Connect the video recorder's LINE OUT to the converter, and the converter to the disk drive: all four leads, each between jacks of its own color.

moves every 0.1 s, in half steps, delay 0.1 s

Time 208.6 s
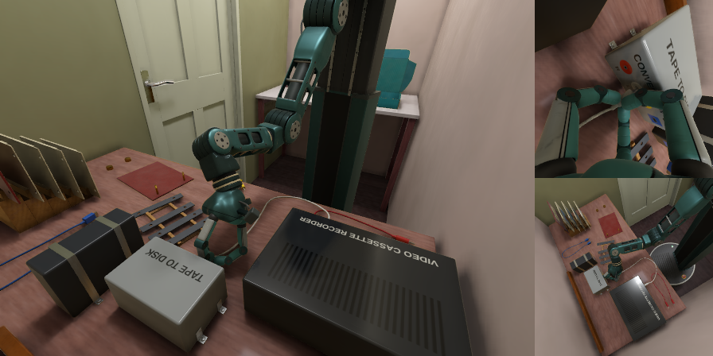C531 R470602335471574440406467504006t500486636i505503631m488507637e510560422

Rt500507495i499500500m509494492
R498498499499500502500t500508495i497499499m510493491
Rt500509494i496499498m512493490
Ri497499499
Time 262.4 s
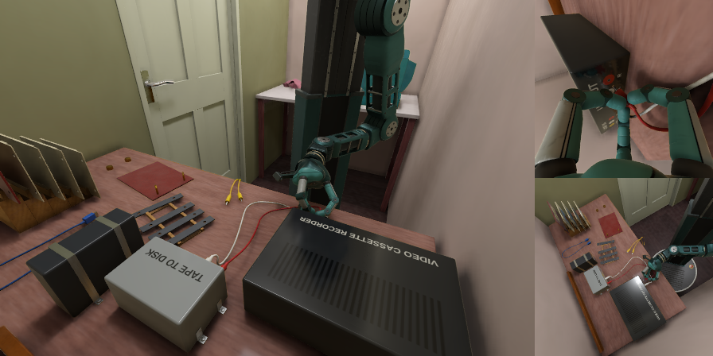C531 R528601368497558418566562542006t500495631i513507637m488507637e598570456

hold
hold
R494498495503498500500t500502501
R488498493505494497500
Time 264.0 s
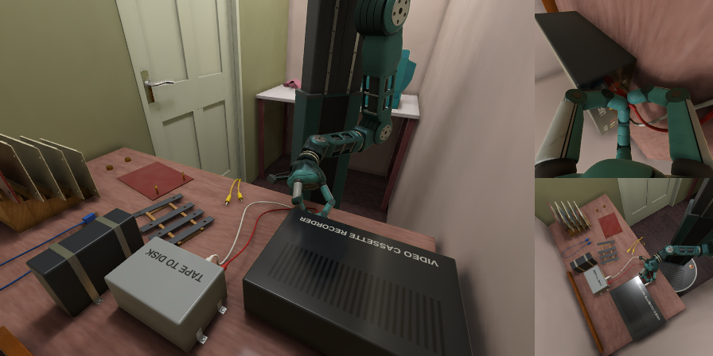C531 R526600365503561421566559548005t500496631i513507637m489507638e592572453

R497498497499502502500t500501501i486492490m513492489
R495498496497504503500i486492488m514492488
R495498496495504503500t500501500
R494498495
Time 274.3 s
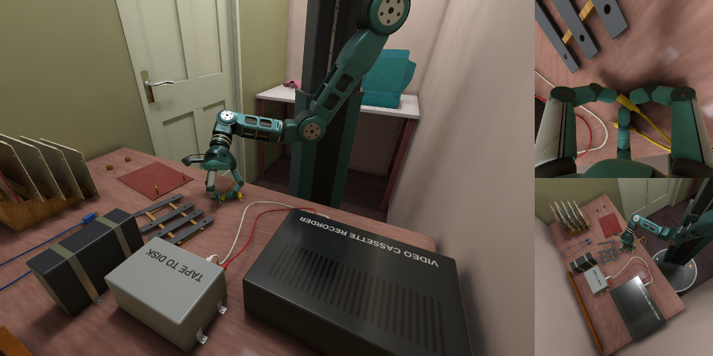C531 R464609399499592460526539588022t500480636i516510636m483510636e535567440

R490500502496510515500
hold
R499500502499502502500
R500500500i500500499
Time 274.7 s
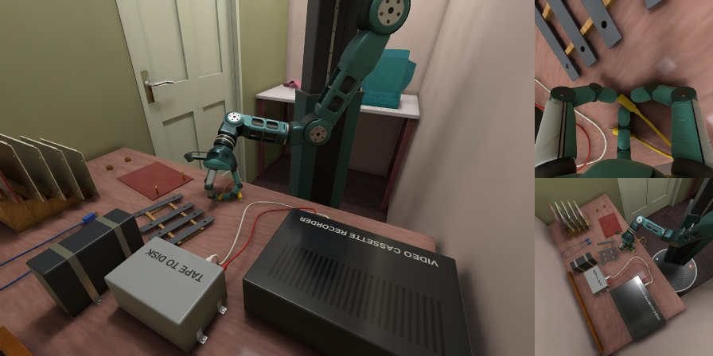C531 R462609399491591458528542586023t500480636i518510637m483510636e539568440

hold
hold
hold
R502502504496500505500
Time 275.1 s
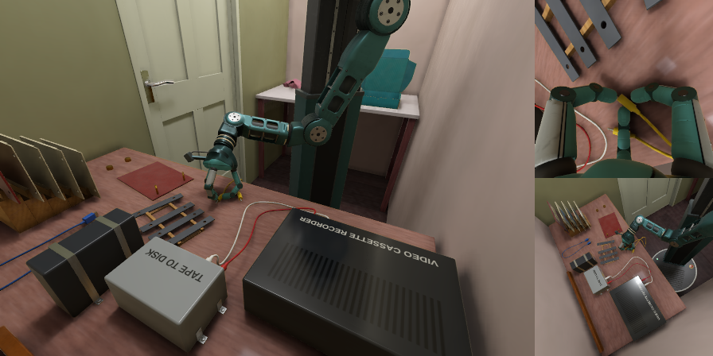C531 R463609399491590458527543586023t500480636i517510636m483510636e539568440

R503506505491502508500
R505506507489502507500
R505508507492502506500
R505508504495502503500
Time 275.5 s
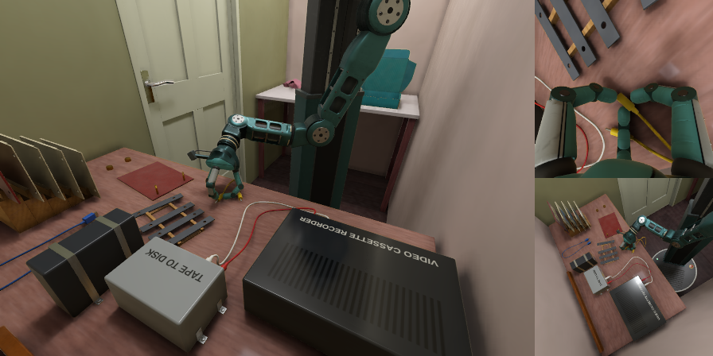C531 R463609400485587453526549583022t500480636i517510636m484509636e542570441

Rt500503500i499499501m501499501
Rt500505500i497498501m503498501
hold
Rt500501499i499499499m501499499
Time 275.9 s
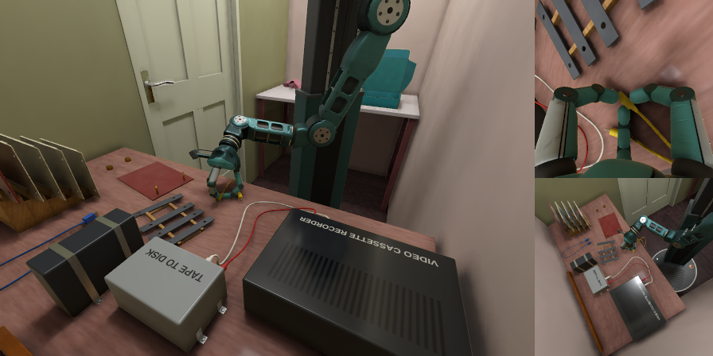C531 R463609401484586452526550582016t500484636i515509636m486508636e543570441

Rt500502498i496498497m504498497
Rt500504497i494496496m506496496
Rt500504498
R501508498
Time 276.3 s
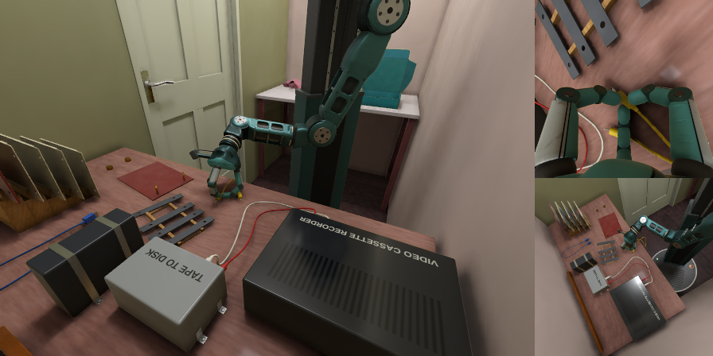C531 R463609401484586452526550582012t500488634i513508635m487507635e543570441

hold
hold
R504490498494500495500t500502499i492496495m508496495
R507470498488504490500i492495495
R508440496482506488500t500502499i491495494m509495494
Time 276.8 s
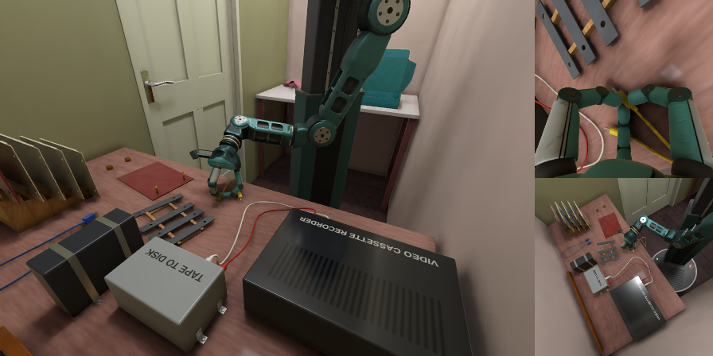C531 R464606400487585449529553580010t500489633i513507635m488507635e543570442

R515418494480504486500m509495493
R519402487482502488500t500502500i490494493m510494493
R522396479483502489500t500501500
R524400465485502490500
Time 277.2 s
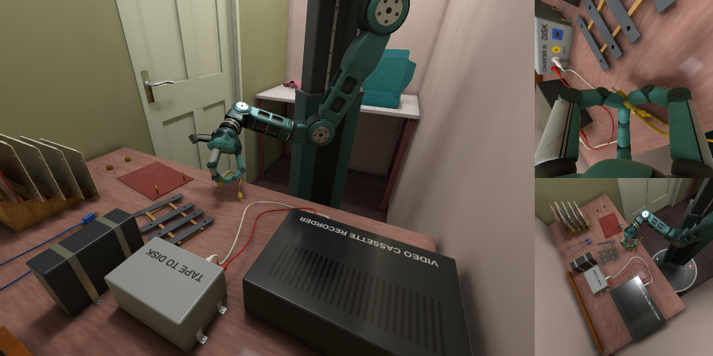C531 R467589398492579439536559572009t500491632i513507636m488507636e542570442

R524414449486502491500m510494492
R523438428488500493500t500500501i490495492
R521464411489500491500i490495492
R512496401489502491500i490495492
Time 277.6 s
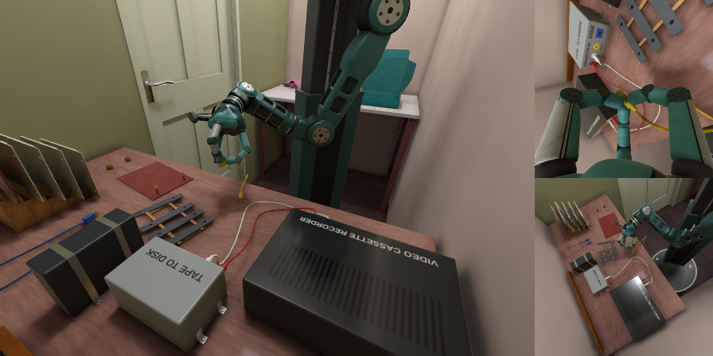C531 R472572385497573432540563566009t500491632i513507636m488507636e541569438

R501524398489504491500i489495492
R492550406491506492500i489495492
R482568415492508491500i489495492m511495491
R475576420490510490500i489495491m511495491
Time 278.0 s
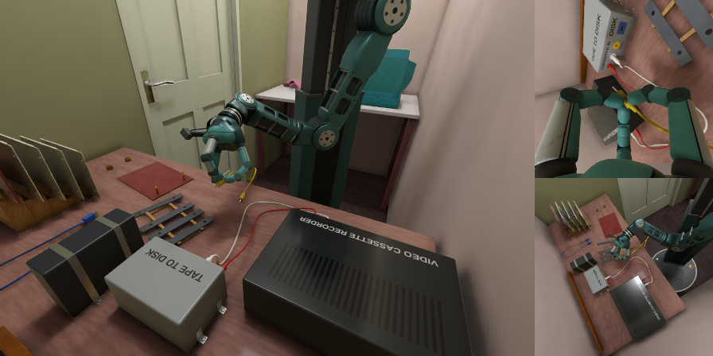C531 R472579364500568427547565560009t500491632i513507636m488507636e542569432

R471578425489512488500i489495491m511495491
R472576433490514487500i489495491m511495491
R473566444489514485500t500499501i489495491m511495491
R479548462489514488500i489495491m511495491
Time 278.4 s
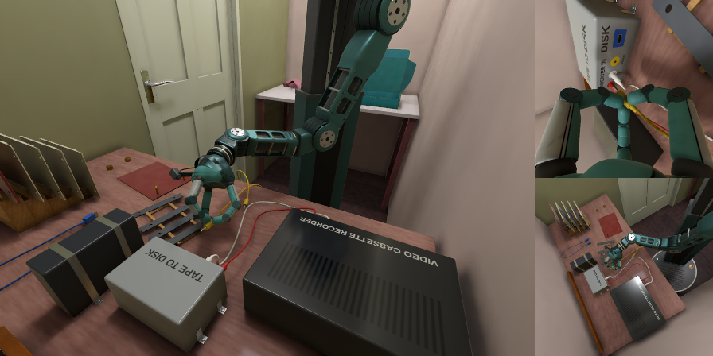C531 R466596346500561421560563549009t500491632i513507636m488507636e537566426

R487532479492512491500i489495491m511495491
R493518489i489495491m511495491
R497508495497504497500t500500501i489495492m511495491
Ri489495492m511495491
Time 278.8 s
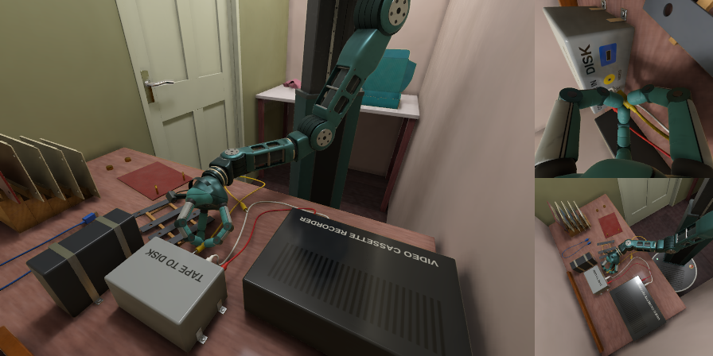C531 R464600342499558418565562543009t500490633i513507636m488507636e535565424

Ri489495491m511495491
Ri489495491m511495491
Ri489495491m511495491
Ri489495491m511495491
Ri489495491m511495491
R498502499t500500501i489496491m511495491
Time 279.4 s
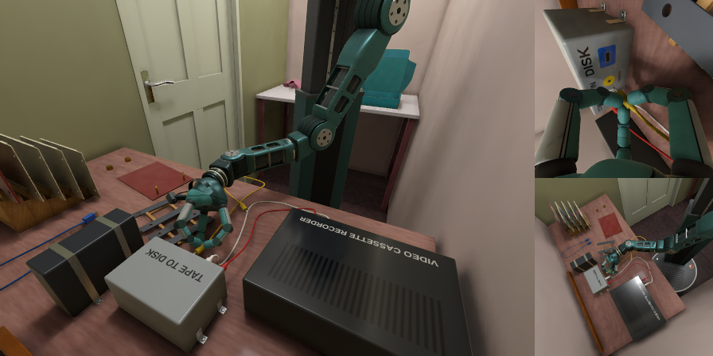C531 R464600342498558418566562543009t500490633i513507636m488507636e536565424

R497502495501498498500i489496491m511496491
R493500489503494500500i489496491m511496491
R492498488503494500500i489496491m511496491
R493500489i489496491m512496491
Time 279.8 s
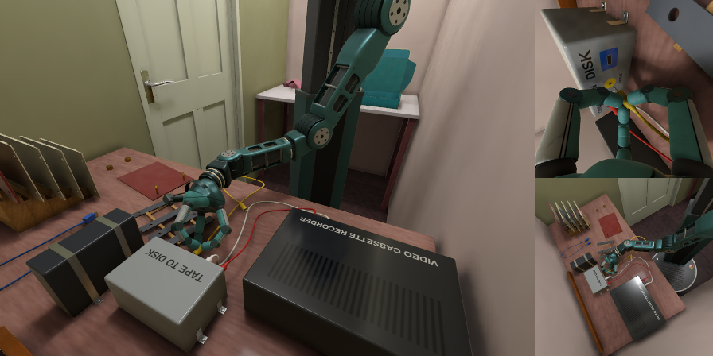C531 R463601340501559419565561546009t500490633i513507635m488507636e532563422

R496502492500498500500i489496491m512496491
R501502493i489496492m512496491
R504502493i489496492m512496491
R502502491i489496491m512496490
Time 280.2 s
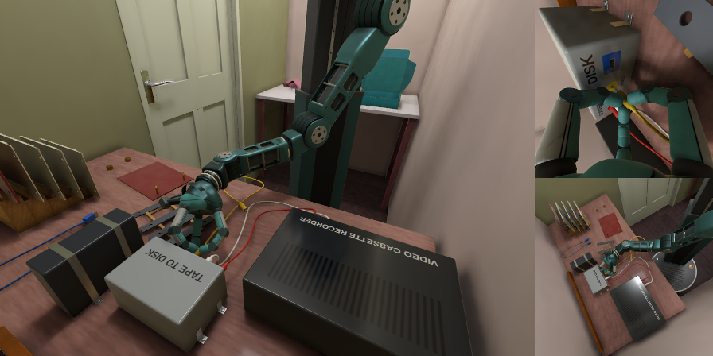C531 R463601339502559419564561546009t500490633i513507635m488507636e531562421

R498498493i488496491m512496490
R495496496i488496492m512496491
R497498497t500500502i488496492m512496491
R497498497499502502500i488496492m512496491
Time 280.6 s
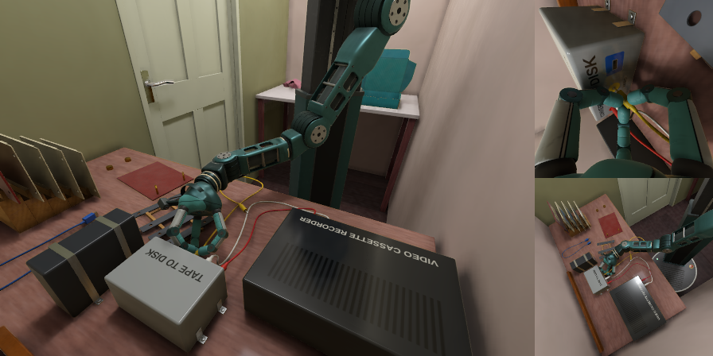C531 R462601338502559419564561546009t500490633i513507635m488507635e530561420

Ri488496491m512496490
Ri489496491m512496490
Ri488496492m512496491
Ri488496492m512496491
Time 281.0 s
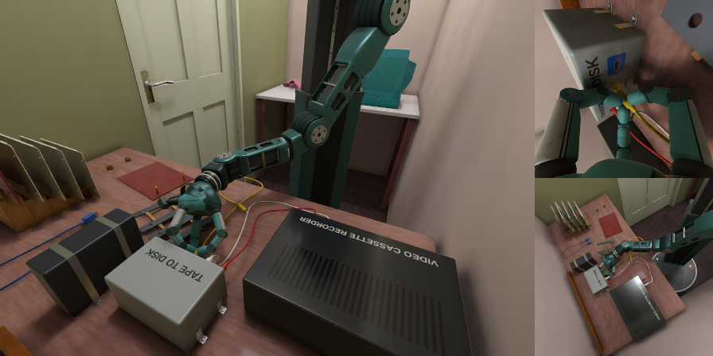C531 R462601338501558419564562545009t500490634i513507635m488507635e530562420

Ri488496491m512496490
R498500499496502502500t500501499i487495490m513495489
R498498499491506505500t500502499i487495490m513495489
R497496497486510507500i487495490m513495489
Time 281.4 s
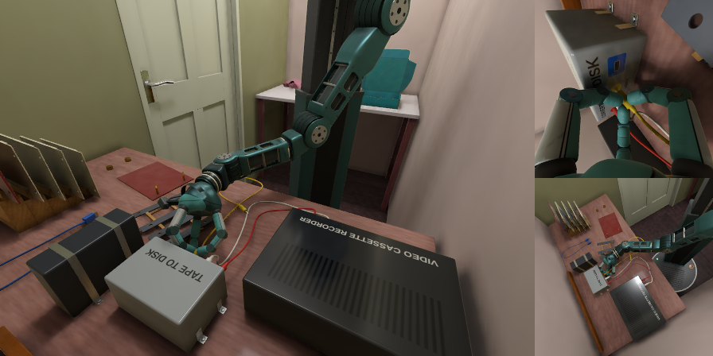C531 R462600338498555417564564542009t500490634i513507635m488507635e531562421

R495496496482512509500i487496491m513495490
R495496496488510505500i487496491m513495490
R494498495496504502500i487496491m513495490
R494498495502498501500i487496491m513496490
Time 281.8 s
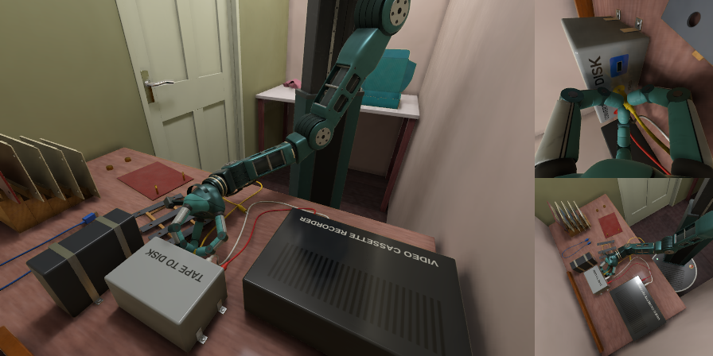C531 R461600337491549413564570533008t500491633i513507635m488507635e533563421

R495496493503498500500i487496491m513496490
Ri487496491m513496490
Ri487496491m514496490
Ri487496491m514496490
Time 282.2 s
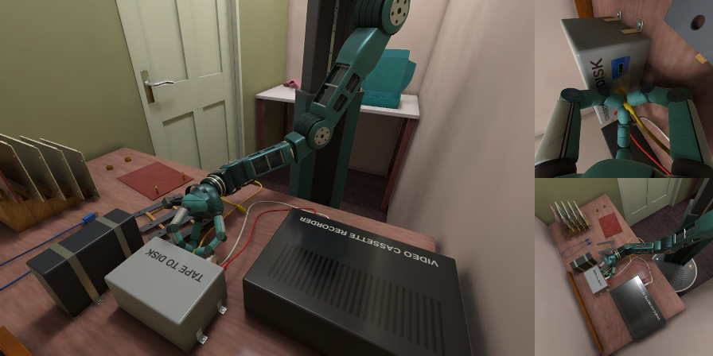C531 R461600337492550414564569534008t500491633i512507635m488507635e533563421

Ri487496491m514496490
Ri487496491m514496490
Ri487496491m514496490
Rt500500501i489497493m511496492
R498500499t500500501i496499497m505499497
Rt500499500i501500500m499500500
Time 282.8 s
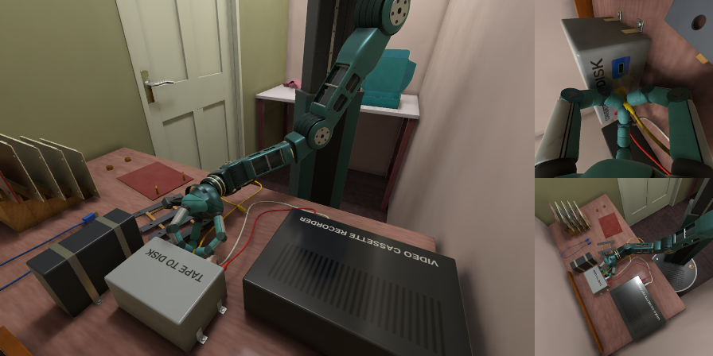C531 R461600337492550414564569534009t500491634i513507635m488507635e533563421

hold
R500500500t500498499i502501500m498501500
R505502507500502500500t500498500
R510502513
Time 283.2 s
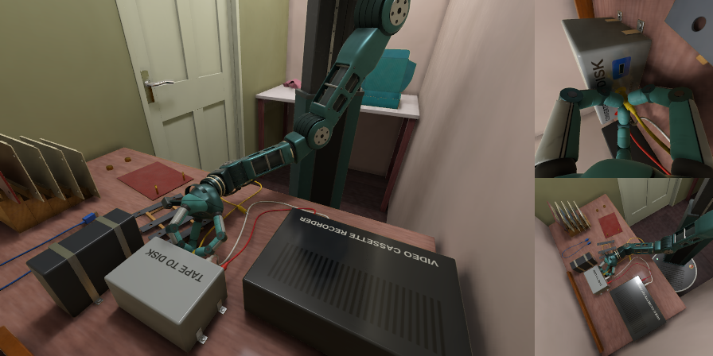C531 R461600337492549413564569534012t500489633i514508635m486508635e533563421

R510502516498504499500
R507498514497504500500t500499504i500500502m500500502
R504500508t500501503i498499502m503498501
Ri497498501m503498501
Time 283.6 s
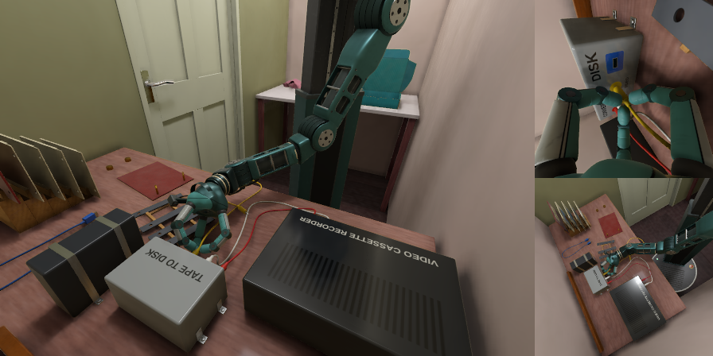C531 R462600340490549413565570531013t500488636i515508636m486508636e537565423

Ri496498500m504498500
Rt500499500i496498500m503498500
Rt500501499i498499498m502499498
Rt500504498i496498497m504498497
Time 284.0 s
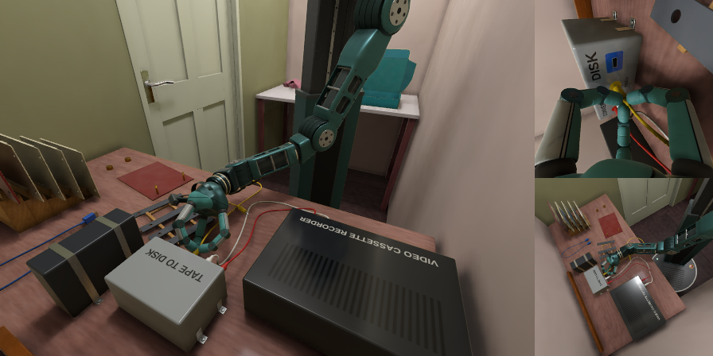C531 R462600340490549413565570531007t500489636i511506636m490506636e537565423

Rt500505498i496498497m504498497
Ri496497497m504498497
Rt500504498m505497497
R500500497
R499500494m504498497
R496500492
R495502488m505497497
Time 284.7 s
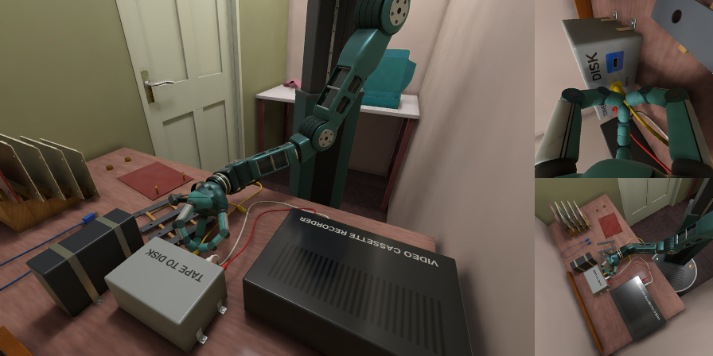C531 R462600340490548413565570531006t500491635i511506636m490506635e536565423

R494502485t500504498i495497497
R493500484t500502499i496498498m504498498
R491498480
R489498478
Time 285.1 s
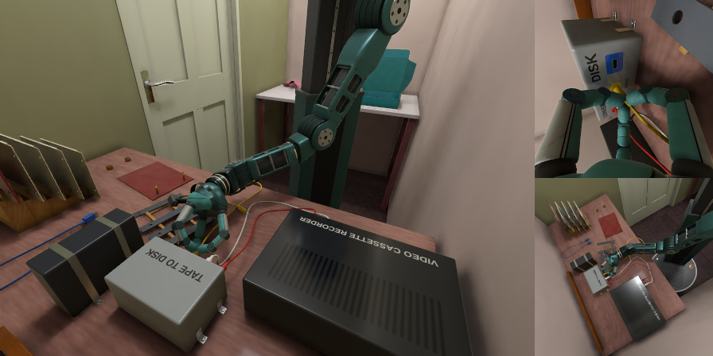C531 R462600339490549413565570531006t500492634i511507635m489507635e535564422

R488500477
R488500477
R489500475
R489500475
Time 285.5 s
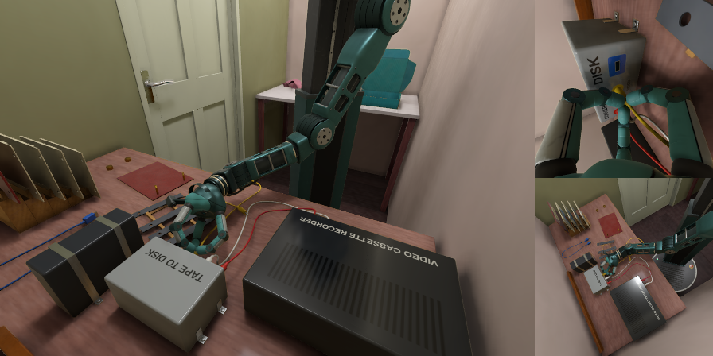C531 R461600338490549413565569531007t500492634i512507635m488507634e534563421

hold
hold
R498500490
R503500503i497498499m504497500
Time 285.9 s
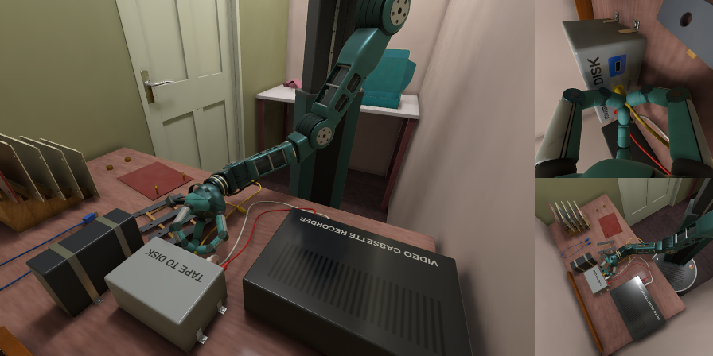C531 R461600338490549413565570531006t500493634i512507635m488507635e534564422

R503502503i499499499m501499499
Rt500499500i500500499m499501499
Rt500498500i502501500m498501499
Ri503502500m497502500
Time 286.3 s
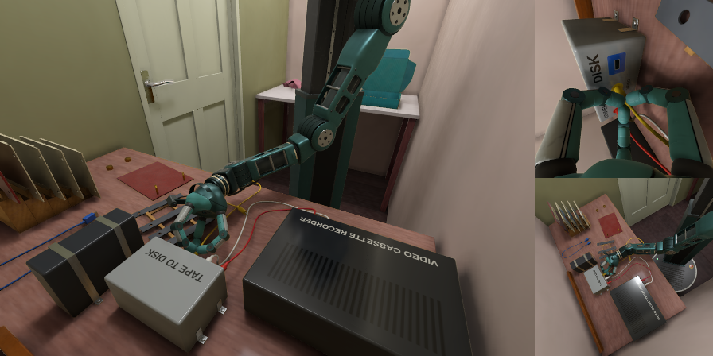C531 R462600338490549413565570531007t500491635i512507635m488507634e536565422

Rt500497499i503502500m497502500
Rt500492501i505503501m495503501
Rt500492501i503502501
Rt500494502m498501502
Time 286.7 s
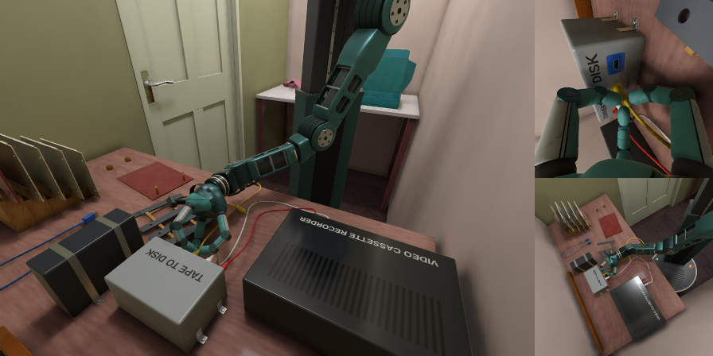C531 R462600338490549413565570531021t500483635i516509636m483510635e536565422

Rt500497501
Rt500498501
R501496506
R503492515
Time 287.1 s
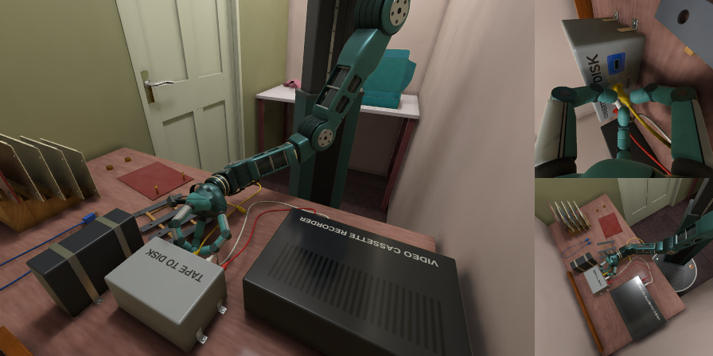C531 R462600339490549413565570531022t500481636i516510636m483510636e536565423

R504486529i501500501
R505478541
R506474546
R506474546
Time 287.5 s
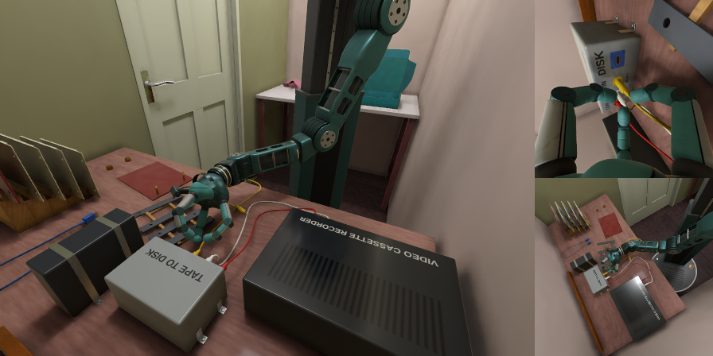C531 R463595347489549413565570531023t500480636i517510637m483510636e540568427

R505480535
R505486522
R503494513
R501496506
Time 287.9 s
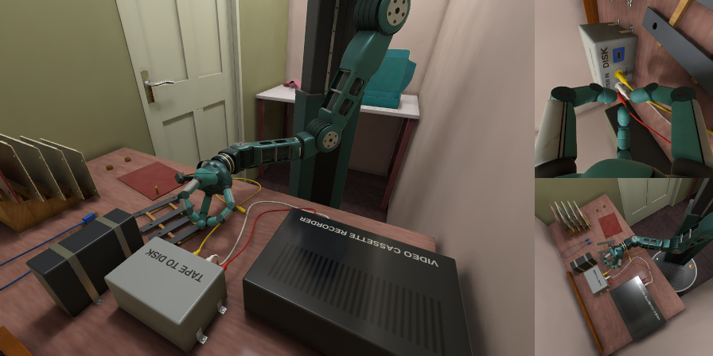C531 R464592353490549413565570531023t500480636i517510637m483510636e543569430

hold
hold
hold
R500496503504500501500
R501494508510498503500
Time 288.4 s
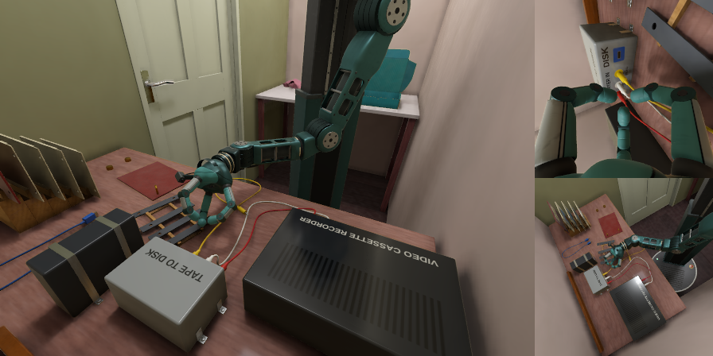C531 R463592353490549413565570532023t500480636i517510637m483510636e543569430

R501490514518496507500
R502486520522494511500
R502482523527494512500
R502482525531494510500
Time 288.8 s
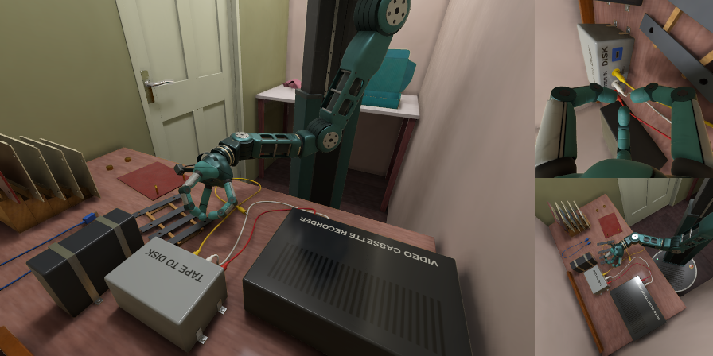C531 R464589357489562423558567546023t500480636i517510637m483510636e543570431

R503484528534494510500
R504484529535494511500
R504486529535496511500
R504490529535496511500
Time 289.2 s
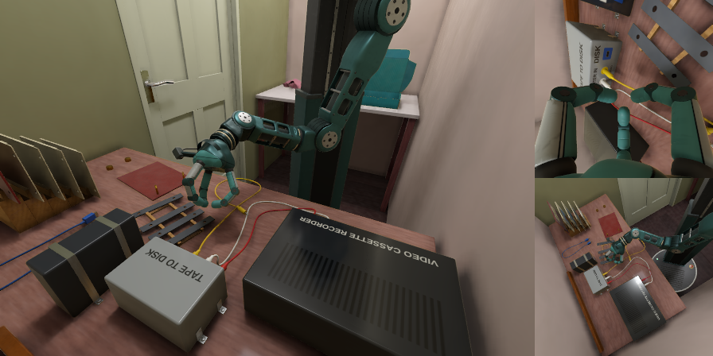C531 R464587363486577438552559562023t500480636i517510637m483510636e542569430

R505492532535496511500
R506496534535496508500
R506500534535498508500
R506502534535498508500
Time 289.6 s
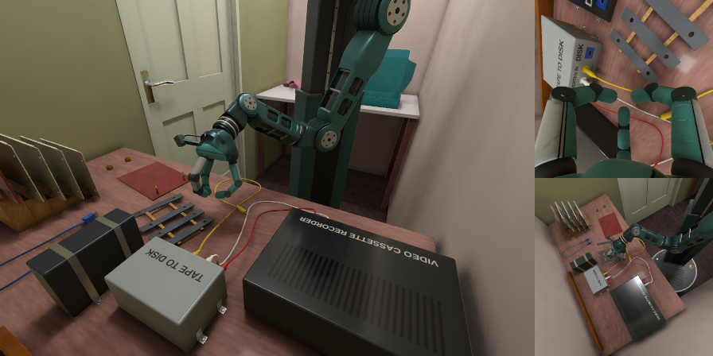C531 R465586372480591463546542578023t500480636i517510637m483510636e541568429

R506504534536498509500
R505508532536498509500
R506512531536498506500
R506514531536498506500
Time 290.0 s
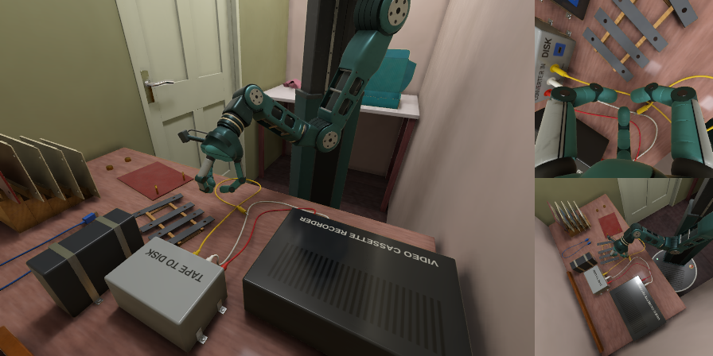C531 R466587380475596485543525587023t500480636i517510637m483510636e541568427

R504518529535498508500
R504522529535498508500
R506524528536498506500
R505526525536498506500
